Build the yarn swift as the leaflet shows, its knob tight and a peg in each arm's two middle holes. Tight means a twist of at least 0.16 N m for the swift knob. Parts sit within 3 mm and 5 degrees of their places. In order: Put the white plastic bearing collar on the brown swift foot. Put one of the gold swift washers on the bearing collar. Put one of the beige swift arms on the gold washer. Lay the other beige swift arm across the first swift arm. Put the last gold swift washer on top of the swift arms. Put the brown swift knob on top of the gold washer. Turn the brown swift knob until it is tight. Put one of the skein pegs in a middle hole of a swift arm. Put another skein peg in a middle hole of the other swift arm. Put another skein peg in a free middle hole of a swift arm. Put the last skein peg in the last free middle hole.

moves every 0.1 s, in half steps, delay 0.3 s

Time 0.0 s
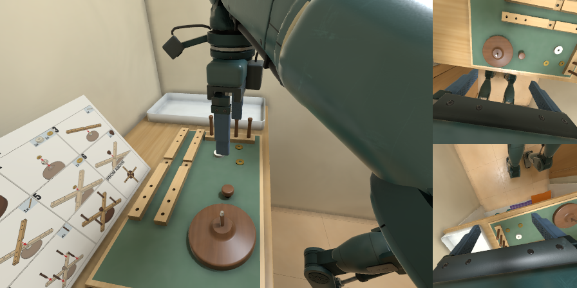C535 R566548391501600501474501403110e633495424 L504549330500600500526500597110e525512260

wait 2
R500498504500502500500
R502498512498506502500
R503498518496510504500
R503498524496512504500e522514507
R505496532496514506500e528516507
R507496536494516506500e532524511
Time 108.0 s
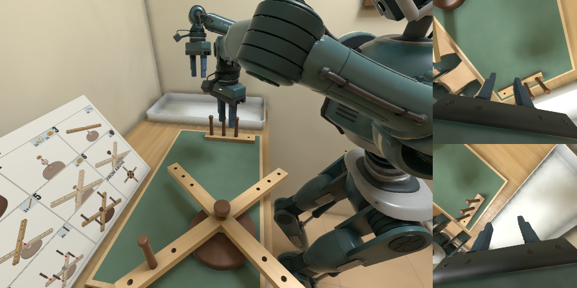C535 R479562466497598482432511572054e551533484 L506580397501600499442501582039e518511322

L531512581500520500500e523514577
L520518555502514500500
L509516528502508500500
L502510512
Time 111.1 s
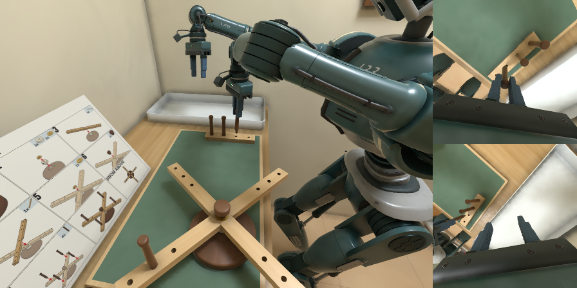C535 R479562466497598482432511572054e551533484 L516585420500600501462499593016e521518348

L506488394
L506488394
L508488394
L508488396
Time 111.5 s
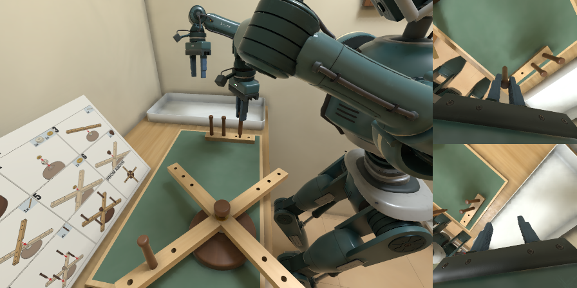C535 R479562466497598482432511572054e551533483 L518579400500600501462499593016e519510329

L506488394e522494397
L506488394e530496395
L508488394e536504394
L508488394e544512396
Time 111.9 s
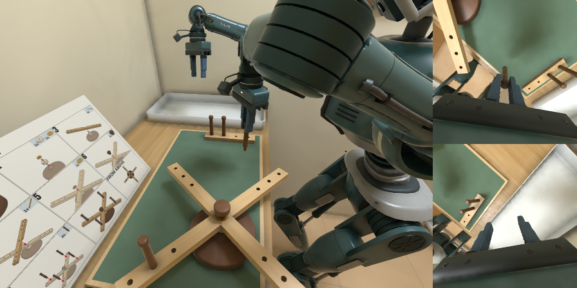C535 R479562466497598482432511572054e551533484 L520577377500600501462499593016e520508306

L505488392e552520396
L506488394e558526399
L508488394
L508488394
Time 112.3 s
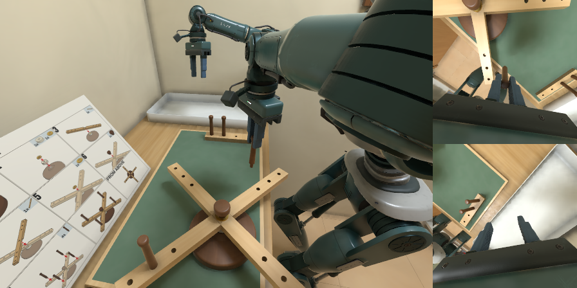C535 R479562466497598482432511572054e551533484 L521574354500600502462499593016e528509282

L506488394
L506488394
L506486394
L507486392
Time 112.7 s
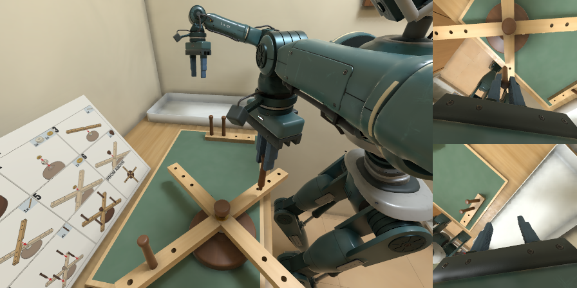C535 R479562466497598482432511572054e551533484 L523571331500600502462499593016e542517261

L508488394
L508492394
L506500402498500498500
L503518432
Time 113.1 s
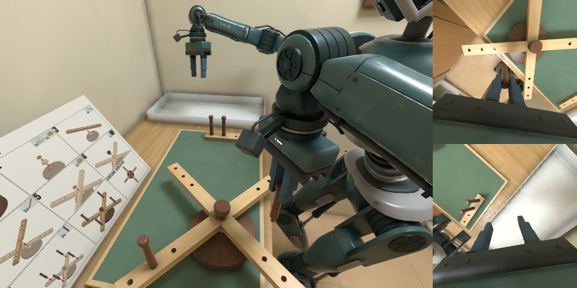C535 R479562466497598482432511572054e551533484 L525568308500600502462499593016e560530247

L500532464
L499524486
L500510496
hold
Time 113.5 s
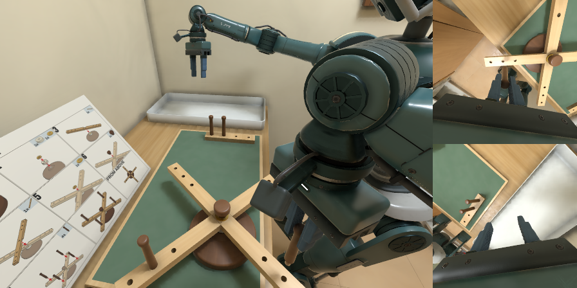C535 R479562466497598482432511572054e551533484 L526569292500600502462499593016e574542241

hold
hold
L496512496
L494522494
L496522496500500502500
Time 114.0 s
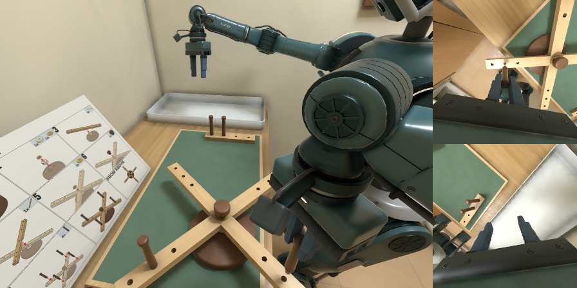C535 R479562466497598482432511572054e551533484 L526572290501600501462500593016e576544241

L498516500
L500514500
L500516500
L500520500
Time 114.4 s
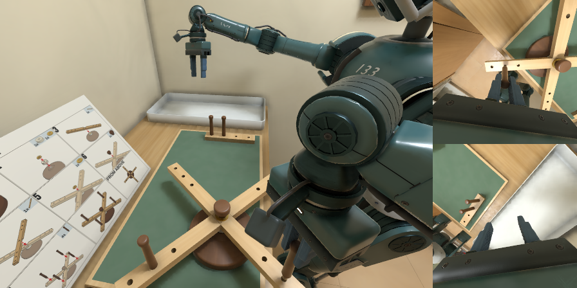C535 R479562466497598482432511572054e551533484 L525576289500600501462499593016e577545241

L500522500e504510502
L500514500e504512500
L500504500
hold
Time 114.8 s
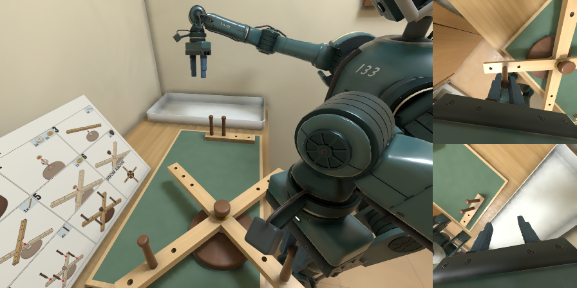C535 R479562466497598482432511572054e551533484 L525579289500600501463499593016e578546241

hold
L500500500500500500516
hold
hold
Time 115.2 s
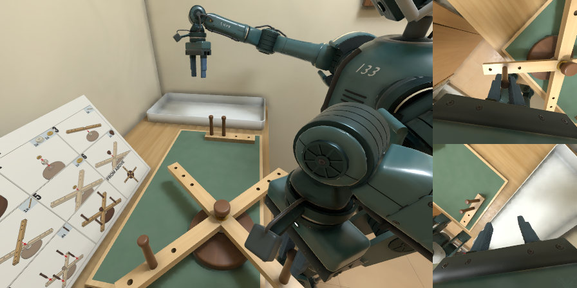C535 R479562466497598482432511572054e551533484 L525581289500600501462499593016e579547241

hold
hold
hold
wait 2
L500496500
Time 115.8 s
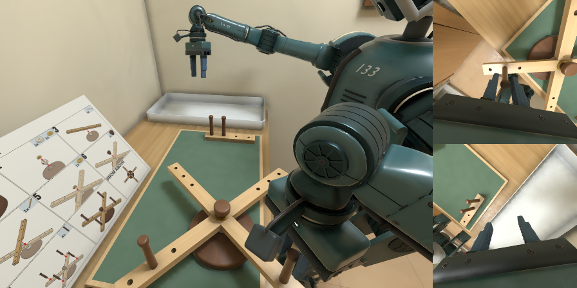C535 R479562466497598482432511572054e551533484 L525581289500600501462499593032e579547241

L500474500
L498452504
L497440520
L496444540
L489470571
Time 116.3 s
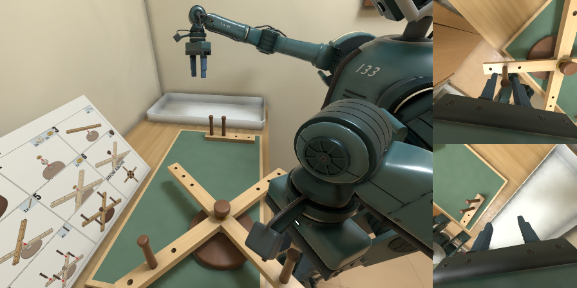C535 R479562466497598482432511572054e551533484 L525579289500600501462499593032e578546241

L484498595500500500503
L484512605
L485512609e420430545
L485512609e416430562
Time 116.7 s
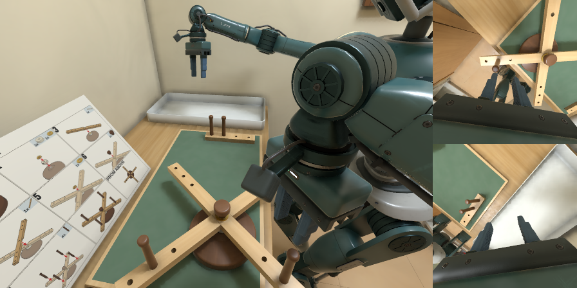C535 R479562466497598482432511572054e551533484 L524569296499600501462499593032e569537243

L482512607e417440572
L482514607e421450577
L484514607502500500500e425458585
L484512607e430466591
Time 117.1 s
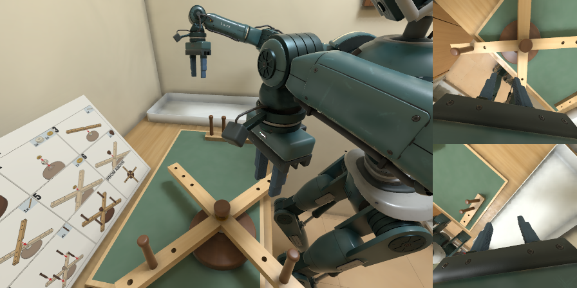C535 R479562466497598482432511572054e551533484 L520571321500600500462500593035e551522253

L483512609e436472597
L482512607e444480600
L484514607502500500503e452488602
L483512609e458492604
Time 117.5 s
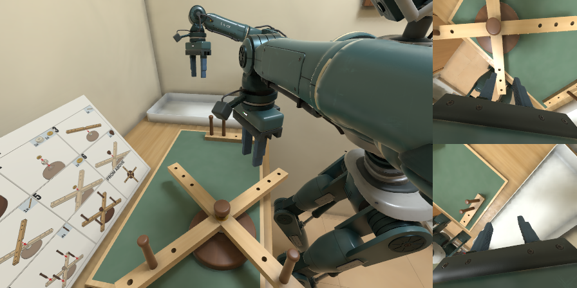C535 R479562466497598482432511572054e551533484 L517573344500600500462500593035e534512272

L482512607e466498603
L482512607e474504603
L482514607e480510605
L482512607e486512605
